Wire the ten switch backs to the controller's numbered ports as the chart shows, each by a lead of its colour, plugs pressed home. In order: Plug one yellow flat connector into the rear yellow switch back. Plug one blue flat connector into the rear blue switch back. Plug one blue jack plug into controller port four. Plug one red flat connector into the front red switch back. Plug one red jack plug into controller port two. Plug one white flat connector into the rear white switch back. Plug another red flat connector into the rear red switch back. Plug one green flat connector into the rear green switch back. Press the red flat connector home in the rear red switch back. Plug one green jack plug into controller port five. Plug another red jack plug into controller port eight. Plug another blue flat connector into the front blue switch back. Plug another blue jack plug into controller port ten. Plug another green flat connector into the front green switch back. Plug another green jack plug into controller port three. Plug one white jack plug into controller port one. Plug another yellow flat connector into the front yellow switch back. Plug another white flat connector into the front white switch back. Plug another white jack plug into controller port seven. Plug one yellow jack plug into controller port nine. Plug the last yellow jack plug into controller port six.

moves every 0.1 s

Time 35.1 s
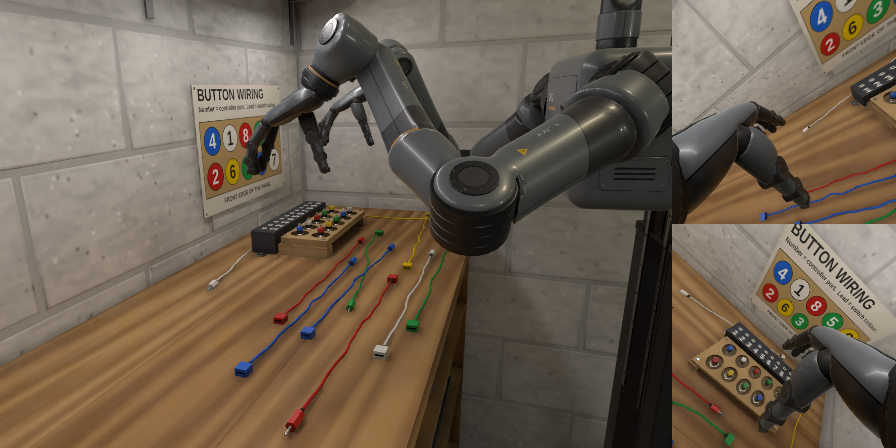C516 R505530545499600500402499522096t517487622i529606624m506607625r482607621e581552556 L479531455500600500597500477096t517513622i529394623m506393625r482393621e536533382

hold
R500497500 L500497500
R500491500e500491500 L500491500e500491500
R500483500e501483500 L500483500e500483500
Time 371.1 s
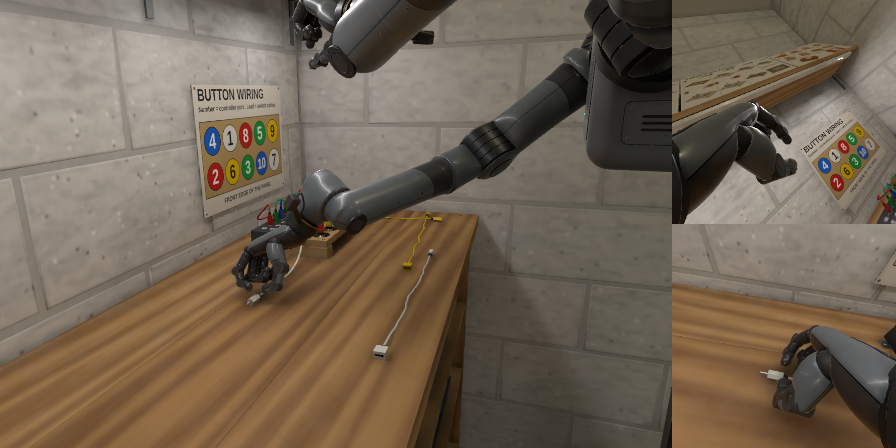C516 R461589449483588456415509552008t517529608i525564609m506544575r487540567e575531490 L490484452455557568532582452011t517473623i525434625m506457574r487460566e541464323

R496511496500500500500e493493494
R499509499e496495498
R500506500e498497500
R500504500e498498501
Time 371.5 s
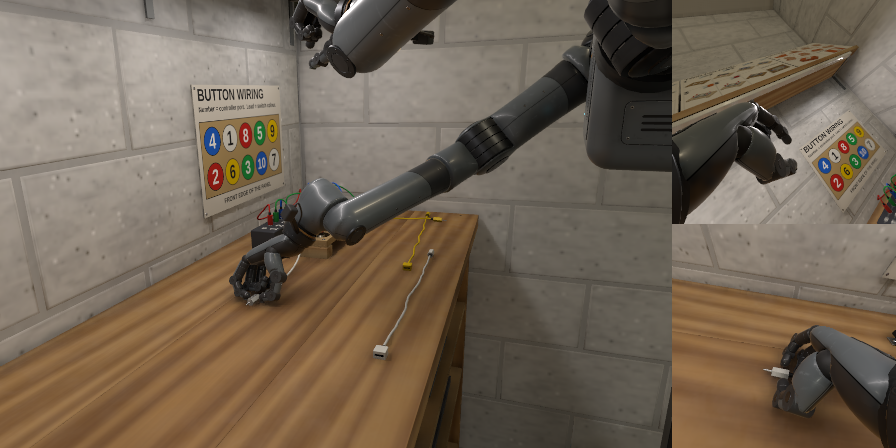C516 R460593449483588456415509552008t517529608i525564609m506544575r487540567e572529488 L490484453455557568532582452011t517473623i525434625m506457574r487460566e541464323

Re499499501
hold
hold
hold
R500501501500503500500t500503500i500497500
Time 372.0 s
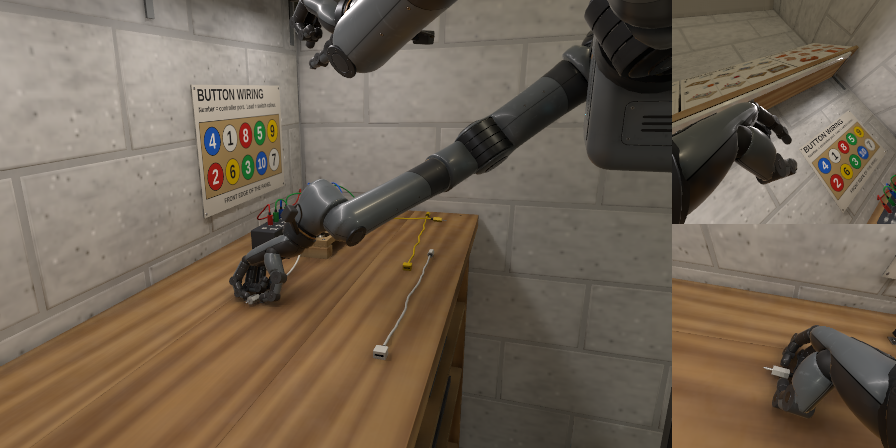C516 R460593449483588456415509552008t518529607i525564609m506544575r487540567e572528489 L490484452455557568532582452011t517473623i525434625m506457574r487460566e541465323

R500501501500505500500t500505500i500495500e500499500
R501502500e498497501
R500503500i499495500e498497501
Rt499497500i500499500e499498500
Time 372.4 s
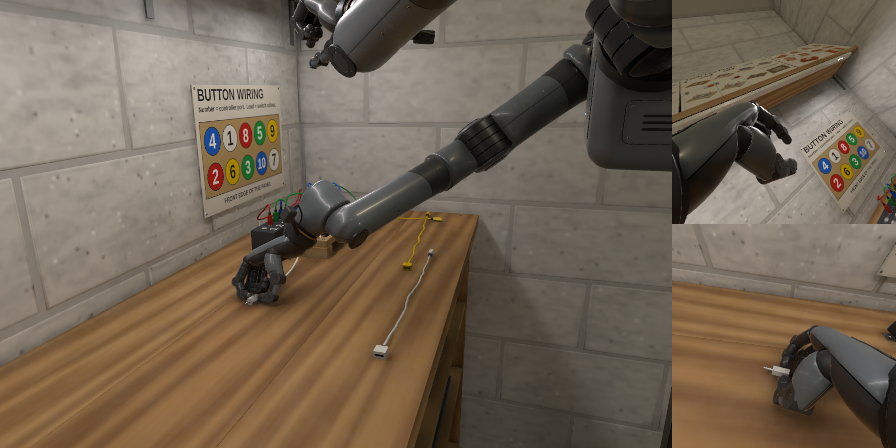C516 R460593449481588457418509556002t518533607i525559609m506544575r487540567e571528489 L491484452454557568531582453011t517473623i525434625m506457574r487460566e541464323

Rt500503498i500495497m500500498r500500498
Rt501509496i499490494m500500497r500500497
Rt501513495i499488493m500500497r500500497
R501503501t501511496i499490495m500500497r500500497
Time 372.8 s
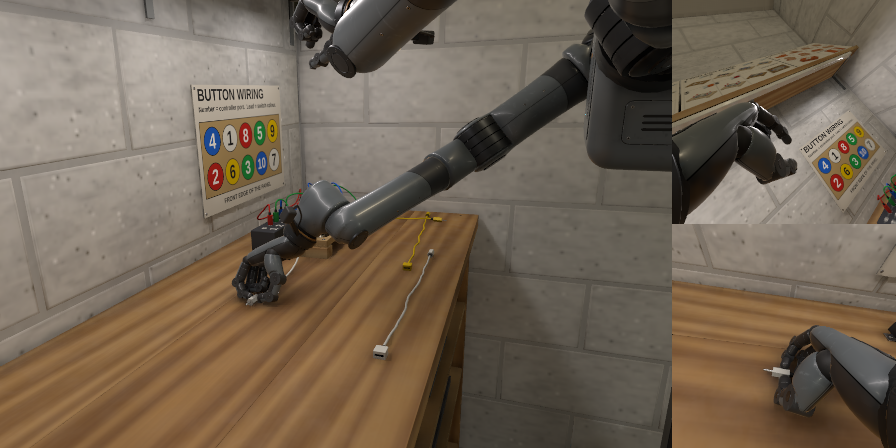C516 R460593449481588457417509556001t518533606i525556608m506544573r487540565e571527489 L490484452455557568532582453011t517473623i525434625m506457574r487460566e541464323

Rt501508498i499493497m500500497r500500497
Rt501505499i500495498m500500497r500500497
Rt501502500i500497499m500500497r500501498
Rm500500499
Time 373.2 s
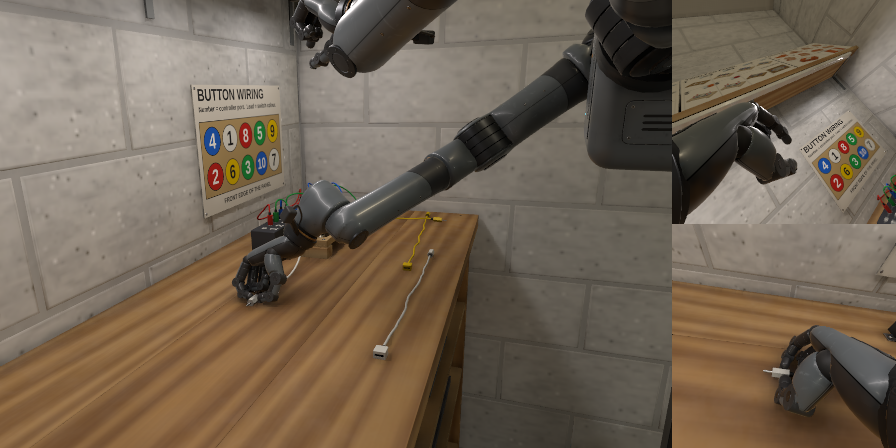C516 R460593449481588457417509556000t517534606i525557608m506544569r487540561e571527489 L491484452455557568531582452011t517473623i525434625m506457574r487460566e541464323

hold
R500503501m500500502r500500501
R500500501
R500496501
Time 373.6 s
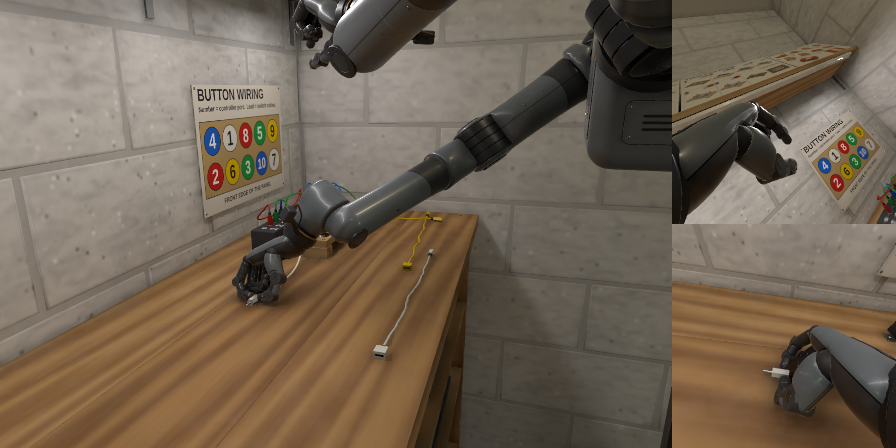C516 R460593449481588457418509556001t517533607i525556608m506544570r487541562e571527489 L490484452455557568532582452011t517473623i525434625m506457574r487460566e541464323

R500488503501500500500t500504499r500500501
R500478506502500499500i500496499
R499469513506499498500t501505498i500496498m500500498r500500499
R497463520509497498500t501506498i500495497m500500497r500500497e493483521
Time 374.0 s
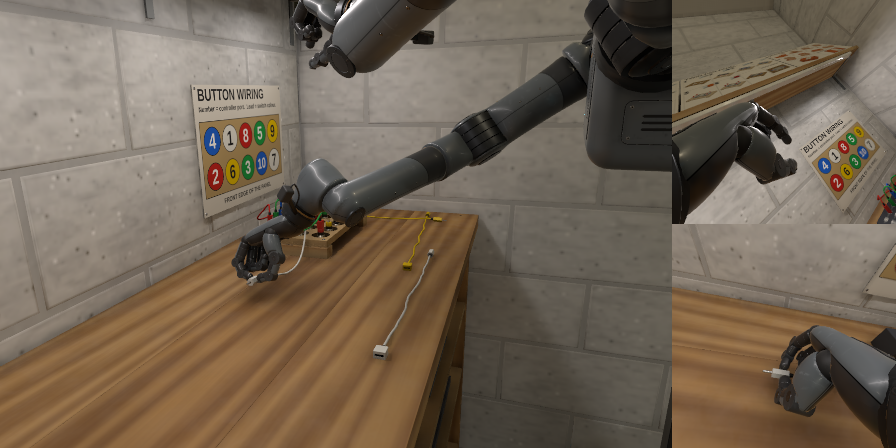C516 R460585452482590461418508556000t517533607i525556609m506544570r487541562e571525494 L490484452455557568532582452011t517473623i525434625m506457574r487460566e541464323

R496459528513496497500i499494497m500500497
R495458536516495496500t501507498m500500498r500501498
R495462542519494495500t501508497i499493496
R495468546521494494500i499492496
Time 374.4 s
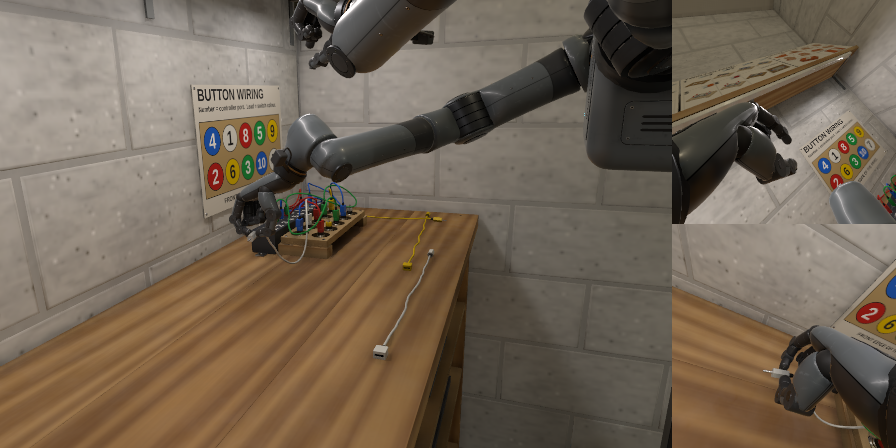C516 R458566471490599486413498550000t517534607i525556609m506544566r487542559e567515503 L490484453455557568532582452011t517473623i525434625m506457574r487460566e541464323

R495476549522494493500m500501499r500500499
R494484553523493493500t502506497i500493496m500501498r500500498e493477507
R494491556524493493500r500501498e495480505
R495494557524493494500m500500498e496486503
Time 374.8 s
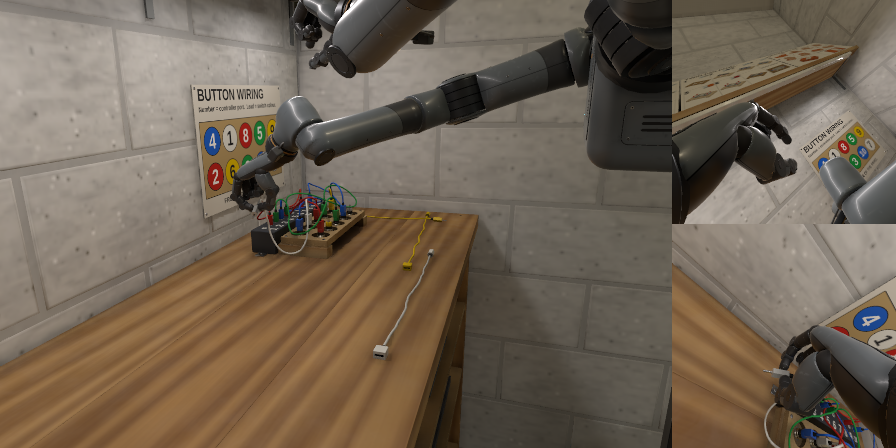C516 R456560495500598521408492539000t517534607i525556609m506545564r486543557e564506506 L490484452455557568532582452011t517473623i525434625m506457574r487460566e541465323

R496498557523494496500t502508497i500492496e499492504
R497501554520495497500t502509496i499491495e502496505
R499504550514496498500t502511495i499490493
R500508546510497499500t502510496i499491494
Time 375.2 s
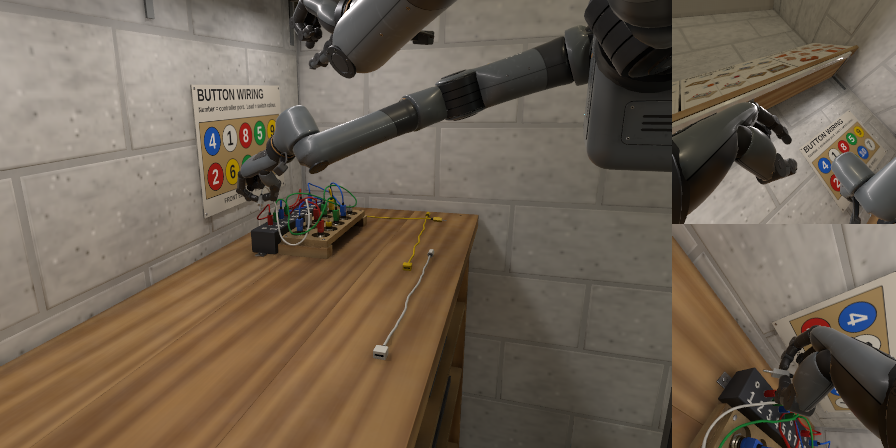C516 R455560519502589545405487529000t517534607i525556609m506545563r486543557e564504508 L490484452455557568532582452011t517473623i525434625m506457574r487460566e541464323

R501515536t502508497i500492495
R501519527t502509496i499491494
R501519517t502506497i500493496
R500516508
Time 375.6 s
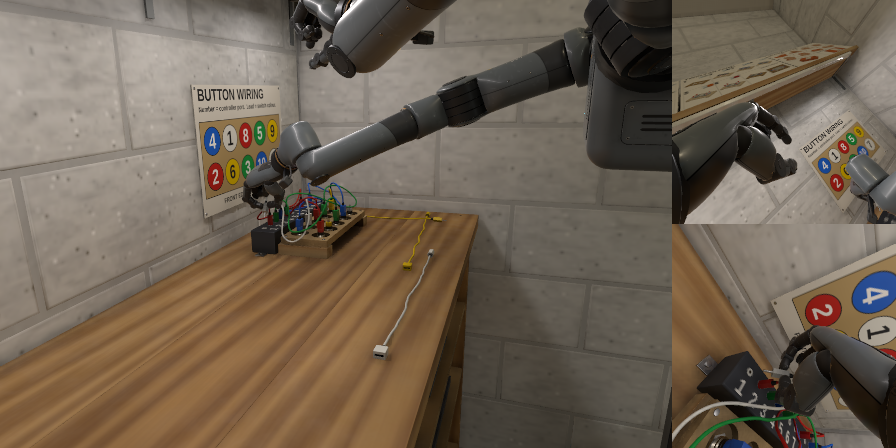C516 R455568530502588548405486528000t517534607i525556609m506545563r486543557e565507508 L490484453455557568532582452011t517473623i525434625m506457574r487460566e541464323

R500512502
R501508500
R501504500
hold
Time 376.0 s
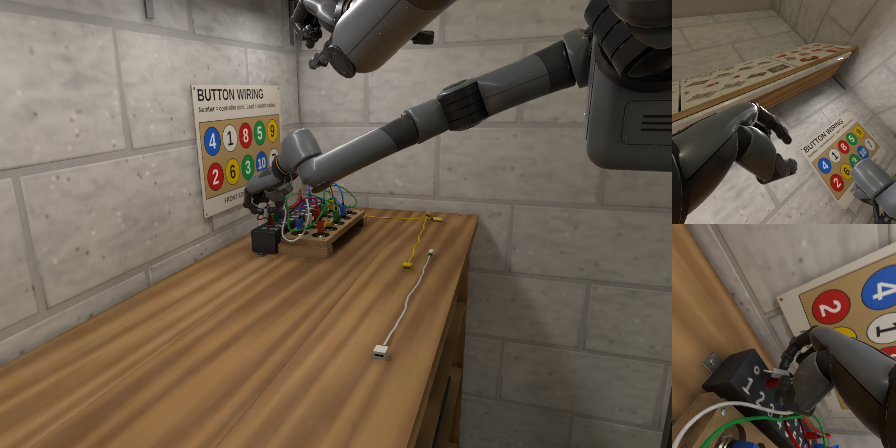C516 R455571530501588548405486528000t517534607i525556609m506545563r486543557e565509506 L490484452455557568532582452011t517473623i525434625m506457574r487460566e541464323

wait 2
L500501500
R500499500e500500503 L500503500e500501501
Re500502506 L500507500e501505500
R500499500e501505509 L501511500e501511500
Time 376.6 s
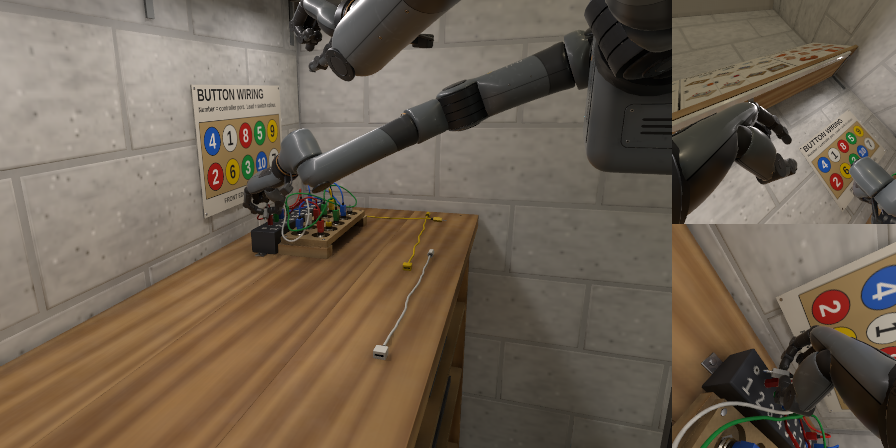C516 R455571530501588548405486528000t517534607i525556609m506545563r486543557e565509507 L490486452455557568532582453011t517473623i525434625m506457574r487460566e541465323

Re501508509 L501515500e500515500
Re501509510 L500516500e500517500
Re501510509 L500518500e500519500
Re501510509 L500519500e500520500
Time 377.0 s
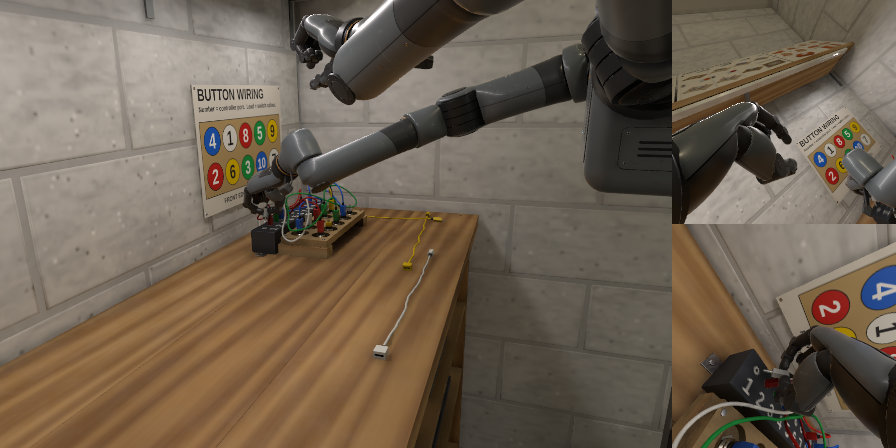C516 R455571530501588548405486528000t517534607i525556609m506545563r486543557e566513511 L490493452455557568532582452011t517473623i525434625m506457574r487460566e541473323

R500499500e501510508 L500519500e500520500
Re501510507 L500518500e500518500
Re501509505 L500516500e500516500
Re500508504 L501513500e500514500
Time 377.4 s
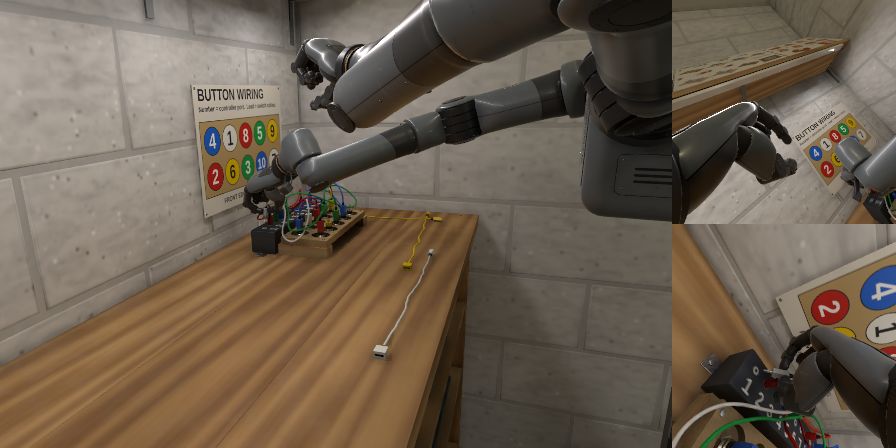C516 R455571530501588548405486528000t517534607i525556609m506545563r486543557e566517514 L490501453455557568532582452011t517473623i525434625m506457574r487460566e541481323

Re500506503 L501510500e500511500
R500501500 L500506500e500506500
L500503500
hold
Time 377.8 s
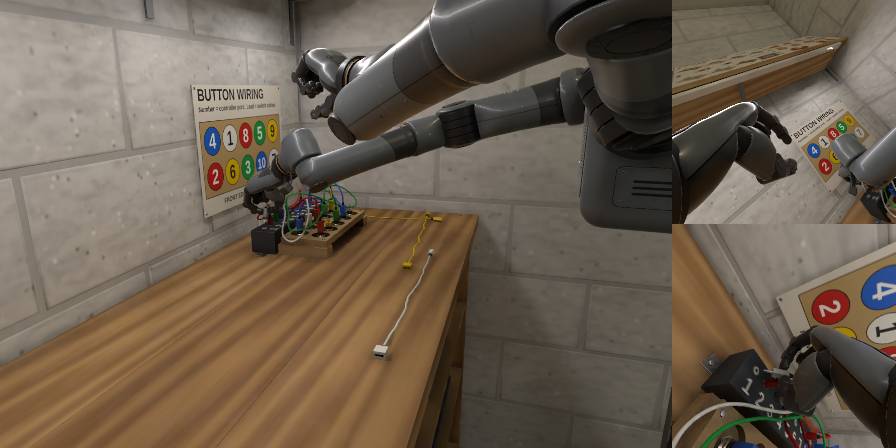C516 R455571530501588548405486528000t517534607i525556609m506545563r486543557e566519515 L490504453455557568532582452011t517473623i525434625m506457574r487460566e541484323

hold
R501500499502500500500
R500501497507500499500
R500502495512500499500
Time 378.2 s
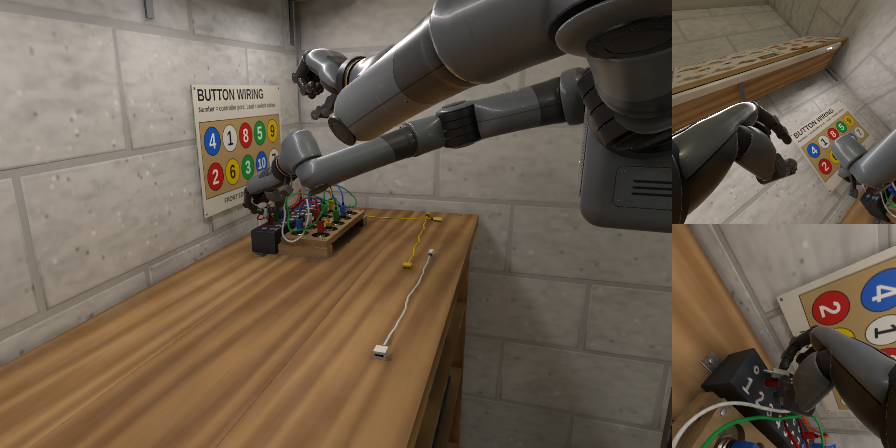C516 R455571530502586551405486528000t517534607i525556609m506545563r486543557e566519514 L490504453455557568532582452011t517473623i525434625m506457574r487460566e541484323

R499502494514500499500
R499502495515500498500
R499502494515500498500
R500502495514500499500
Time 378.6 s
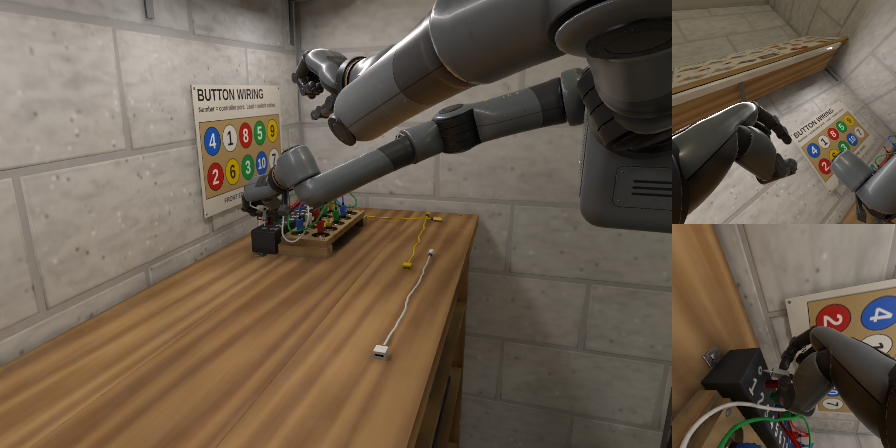C516 R454571528504572569405482524000t517534607i525556609m506545563r486543557e563521507 L490504452455557568532582452011t517473623i525434625m506457574r487460566e541484323

R500502498509500500500
R500503503504500500500
R499503506
R499503505
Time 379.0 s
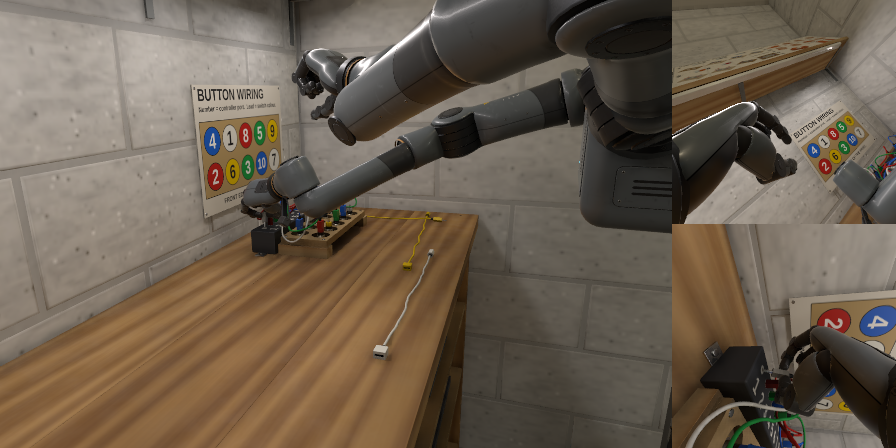C516 R454572529504566575405480522000t517534607i525556609m506545563r486543557e562523504 L490504452455557568532582452011t517473623i525434625m506457574r487460566e541484323

R499503502
R500504500
R501504498t502507497
R501504496t502508497i499491494
